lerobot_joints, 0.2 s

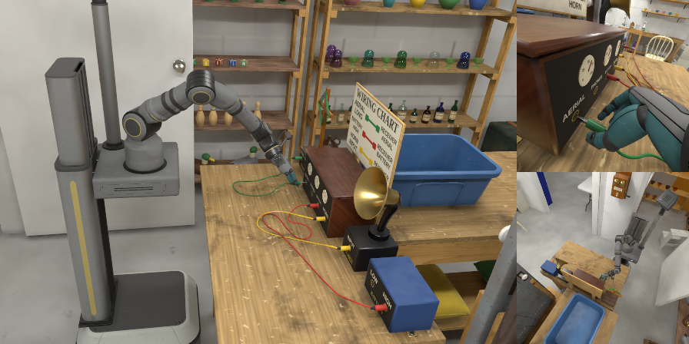R joints 32 48 40 102 76 -58 -8, 587 -101 49, 56 0 -83, 0 -100 0, 13, tips 13 21 104, 13 58 105, 5 37 62. Torso joints 521. Base. Camera 171 -1448 847, 18 86 -48, 98 -17 6
{"j1.pos": 32.1, "j2.pos": 48.5, "j3.pos": 40.2, "j4.pos": 102.2, "j5.pos": 76.3, "j6.pos": -58.3, "j7.pos": -7.9, "grip.pos": 17, "thumb_x.pos": 13.0, "thumb_y.pos": 21.4, "thumb_z.pos": 104.4, "index_x.pos": 12.8, "index_y.pos": 58.1, "index_z.pos": 105.3, "middle_x.pos": 5.2, "middle_y.pos": 36.8, "middle_z.pos": 62.1, "t1.pos": 521.3, "forward.pos": 0.0, "left.pos": 0.0, "turn_left.pos": 0.0}

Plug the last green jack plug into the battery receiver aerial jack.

{"j1.pos": 32.8, "j2.pos": 47.2, "j3.pos": 40.3, "j4.pos": 104.4, "j5.pos": 76.7, "j6.pos": -58.5, "j7.pos": -6.9, "grip.pos": 17, "thumb_x.pos": 13.2, "thumb_y.pos": 21.8, "thumb_z.pos": 103.9, "index_x.pos": 12.5, "index_y.pos": 58.1, "index_z.pos": 105.5, "middle_x.pos": 5.0, "middle_y.pos": 37.0, "middle_z.pos": 61.6, "t1.pos": 521.2, "forward.pos": 0.0, "left.pos": 0.0, "turn_left.pos": 0.0}
